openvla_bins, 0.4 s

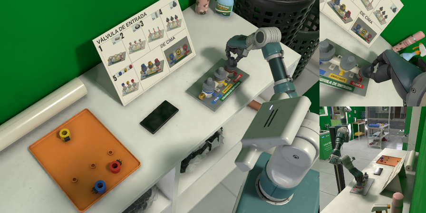R 299 -197 1526, -3 56 83, -69 -61 39, 6, tips 14 32 124, 16 61 126, 7 45 69, -10 42 62, -22 41 56. Base. Camera 2127, 1 -58 -81

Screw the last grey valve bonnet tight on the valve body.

128 128 128 128 128 128 32 125 114 131 127 142 131 128 128 128 128 128 128 128 128 128 128 128 128
